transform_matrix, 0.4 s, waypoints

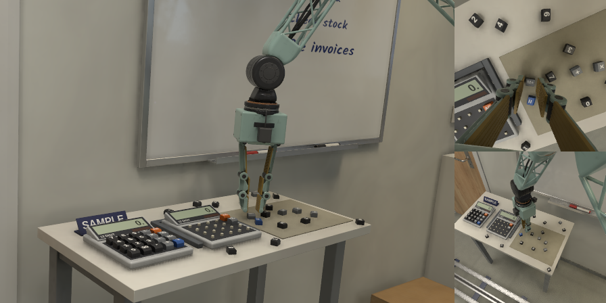R 716 -428 848, 1 0 -100, -85 52 -1, 28. Base. Camera 1763 560 1248, -68 -71 -19, -73 68 8
matrix: -0.523 -0.852 0.011 0.716 -0.852 0.523 0.001 -0.428 -0.007 -0.008 -1.000 0.848; gripper: 0.028
base: 0.000 0.000 0.000

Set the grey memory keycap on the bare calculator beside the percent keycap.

matrix: -0.519 -0.855 0.003 0.717 -0.855 0.519 -0.001 -0.426 0.000 -0.003 -1.000 0.833
